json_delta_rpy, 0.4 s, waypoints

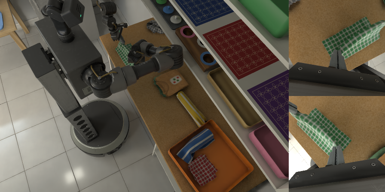R 421 -31 938, 29 33 -90, 78 -62 3, 2. L 433 173 937, 29 -26 -92, -72 -69 -3, 2. Base. Camera -63 -752 2175, 27 35 -90, 82 -57 2

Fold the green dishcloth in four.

{"right": {"position": {"x": 29.7, "y": 0.2, "z": -29.7}, "rotation": {"roll": 2.9, "pitch": -1.2, "yaw": -6.0}, "grip": 0.00}, "left": {"position": {"x": 26.9, "y": 0.2, "z": -30.0}, "rotation": {"roll": -2.6, "pitch": -1.2, "yaw": 8.0}, "grip": 0.00}}
